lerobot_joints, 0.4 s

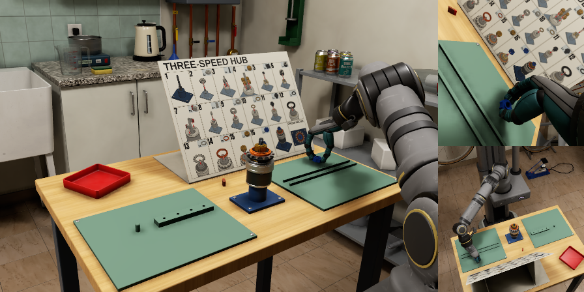R joints 29 60 -29 53 65 62 -82, 559 -327 19, 0 0 -100, 97 24 0, 18, tips 13 23 104, 20 54 105, 5 55 105. Torso joints 531. Base. Camera -108 461 422, 76 -54 -36, -57 -82 3
{"j1.pos": 28.8, "j2.pos": 59.9, "j3.pos": -29.1, "j4.pos": 52.9, "j5.pos": 64.7, "j6.pos": 62.1, "j7.pos": -81.9, "grip.pos": 23, "thumb_x.pos": 12.8, "thumb_y.pos": 23.5, "thumb_z.pos": 104.0, "index_x.pos": 19.5, "index_y.pos": 54.2, "index_z.pos": 105.1, "middle_x.pos": 5.0, "middle_y.pos": 54.8, "middle_z.pos": 105.1, "t1.pos": 531.0, "forward.pos": 0.0, "left.pos": 0.0, "turn_left.pos": 0.0}

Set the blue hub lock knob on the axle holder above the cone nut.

{"j1.pos": 16.4, "j2.pos": 41.4, "j3.pos": -32.9, "j4.pos": 75.9, "j5.pos": 61.8, "j6.pos": 55.9, "j7.pos": -79.6, "grip.pos": 4, "thumb_x.pos": 13.3, "thumb_y.pos": 33.6, "thumb_z.pos": 101.3, "index_x.pos": 18.8, "index_y.pos": 48.3, "index_z.pos": 102.8, "middle_x.pos": 4.9, "middle_y.pos": 49.8, "middle_z.pos": 103.5, "t1.pos": 531.4, "forward.pos": -0.1, "left.pos": -0.1, "turn_left.pos": 0.0}
